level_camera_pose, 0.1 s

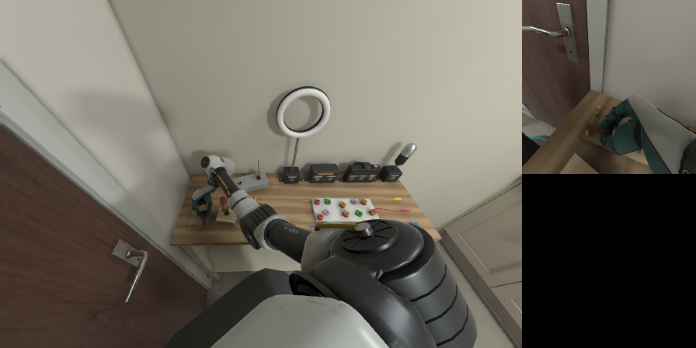R -242 662 376, 6 87 -49, -99 1 -10, 7, tips 15 35 125, 24 57 126, 6 57 125, -10 40 62, -21 40 56. Base. Head -36 47. Camera 697, 0 74 67, 100 0 0
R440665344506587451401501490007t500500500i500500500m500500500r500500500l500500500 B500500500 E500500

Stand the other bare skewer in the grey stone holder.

R440661346505589456401500490000t502512496i498492497m499494497r500500497l500500498
